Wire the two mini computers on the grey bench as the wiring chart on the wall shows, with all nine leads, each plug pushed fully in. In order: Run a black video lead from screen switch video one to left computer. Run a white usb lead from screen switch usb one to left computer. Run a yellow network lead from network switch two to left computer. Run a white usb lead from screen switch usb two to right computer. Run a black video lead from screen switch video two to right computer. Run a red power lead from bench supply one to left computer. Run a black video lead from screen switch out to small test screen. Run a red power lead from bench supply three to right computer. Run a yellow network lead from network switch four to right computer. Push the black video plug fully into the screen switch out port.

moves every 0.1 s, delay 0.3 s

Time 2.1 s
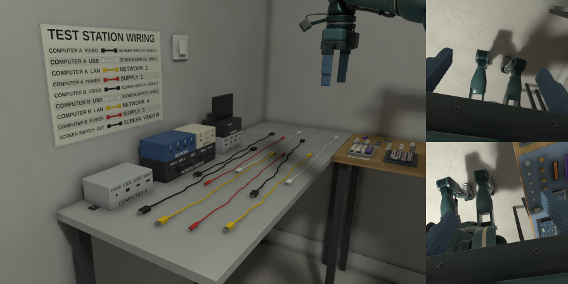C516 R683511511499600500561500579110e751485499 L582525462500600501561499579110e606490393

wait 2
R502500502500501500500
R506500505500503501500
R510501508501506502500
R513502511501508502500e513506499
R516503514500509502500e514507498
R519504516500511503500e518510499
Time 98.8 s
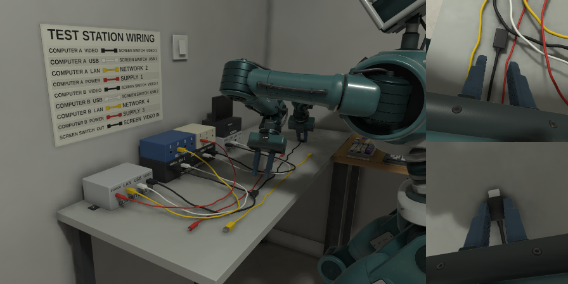C516 R609607622522587545589500455019e665527594 L541597483478586455410500544028e520523446

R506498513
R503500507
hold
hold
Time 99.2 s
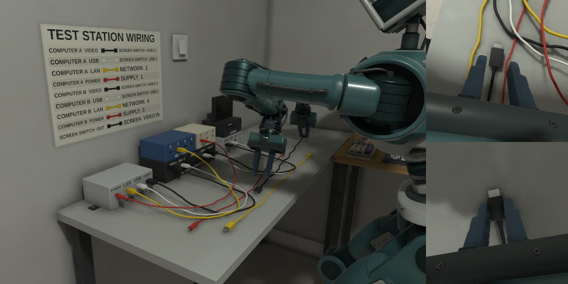C516 R613603629522587544589500455020e669526594 L541597483478586455410500544028e520523446

hold
L499506498500499500500
L499513496
L500516496500499500500
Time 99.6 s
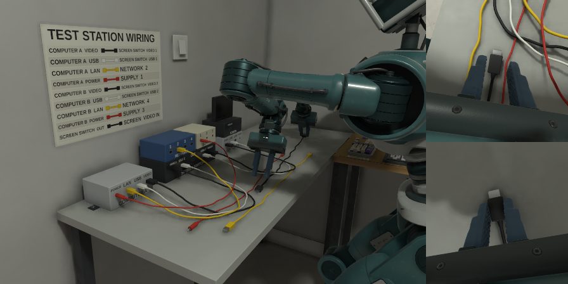C516 R614603631522587545589500455019e670527594 L541597483478586455410500544028e520523446

L500515498500499500500
L500511499500499500500
L501508499
L503504499
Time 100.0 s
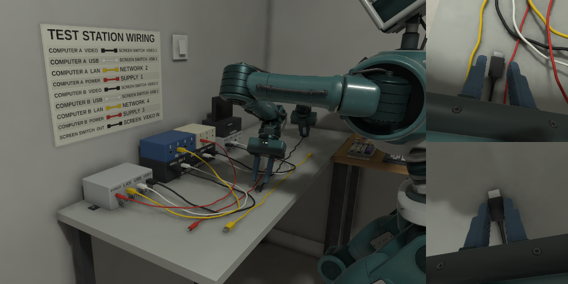C516 R614603631522587545589500455019e670527594 L540602482478586455410500543028e520525445

L505501498
L504502498
L501504499
L500504500
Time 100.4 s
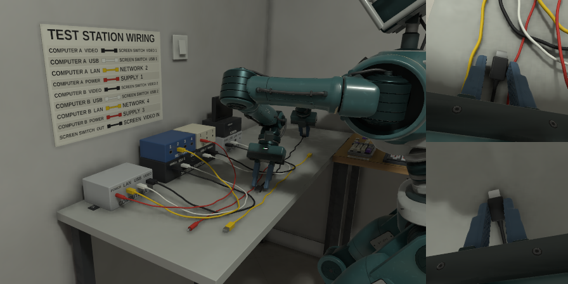C516 R614603631522587545589500455019e670527594 L541606481479586454409500542028e520528446

L500504501
hold
hold
L500502500500500499472
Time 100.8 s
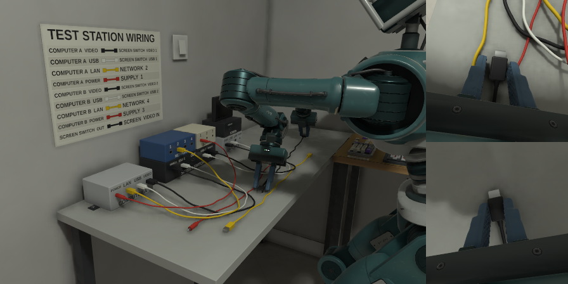C516 R614603631522587545589500455019e670527594 L542607481479586454409500542028e520528446

hold
L500502500
hold
hold
